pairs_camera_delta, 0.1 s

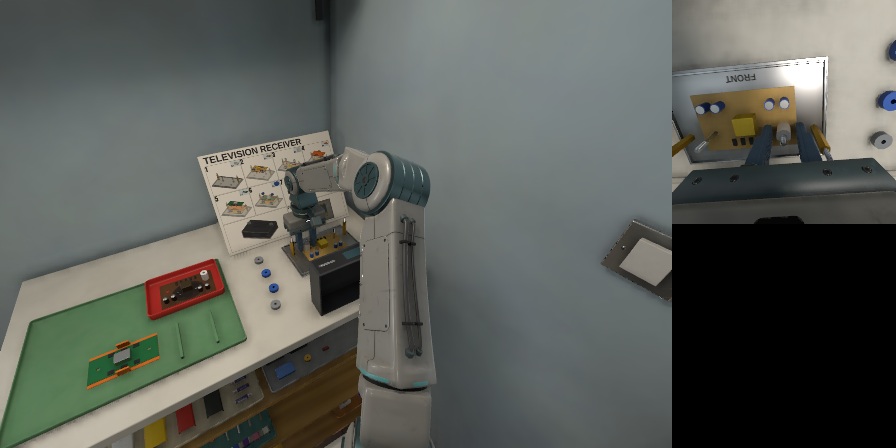R -88 62 909, 0 79 61, -85 32 -42, 30. Base. Camera 1484, 0 -79 -61

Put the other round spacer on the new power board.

position x=+0 y=-23 z=-17 rotation rx=-0.1 ry=+0.0 rz=+0.0 | base forward=+0 left=+0 turn_left=+0.0
